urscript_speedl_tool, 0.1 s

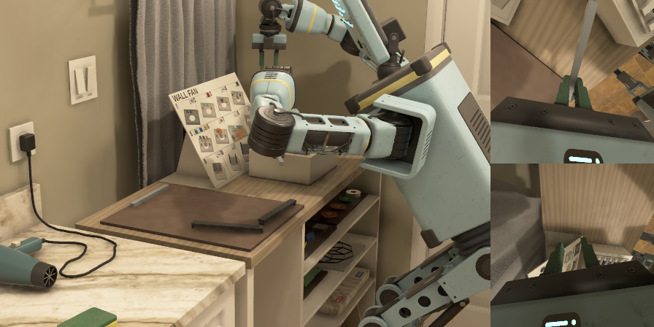R 79 440 2588, -1 100 1, 99 1 -10, 32. L 92 583 2070, 1 100 0, 100 -1 9, 11. Base. Camera 706, 0 28 96, 100 0 0

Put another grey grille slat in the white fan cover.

speedl(in_tool([0.000, 0.000, 0.000, 0.00, 0.00, 0.00]), a=5) # right
rq_move(180) # right
speedl(in_tool([0.219, 0.095, -0.021, -0.03, 0.00, 0.59]), a=5) # left
rq_move(255) # left
set_base([0.000, 0.000, 0.00])
